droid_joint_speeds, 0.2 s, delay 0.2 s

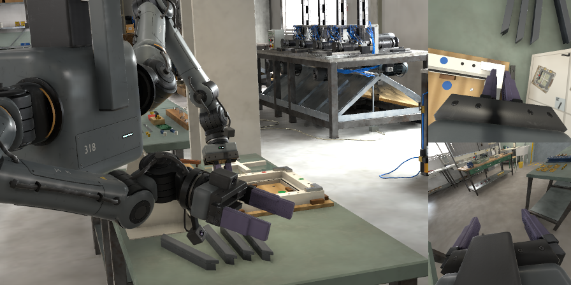R joints 90 60 -119 136 37 -73 69, 536 -202 257, 97 0 -26, 0 -100 0, 94. L joints 34 138 -102 129 -9 29 -145, 106 499 89, 33 -37 -87, -75 -66 0, 17. Torso joints 448. Base. Camera 896 -1079 575, -45 87 -20, 89 45 -6

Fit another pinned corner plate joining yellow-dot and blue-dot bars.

[0.00, 0.00, 0.00, 0.00, 0.00, 0.00, 0.00, 0.00, 0.00, -0.01, -0.01, 0.00, 0.00, -0.01, 0.00, 1.00, 0.000, 0.000, 0.000, 0.00]
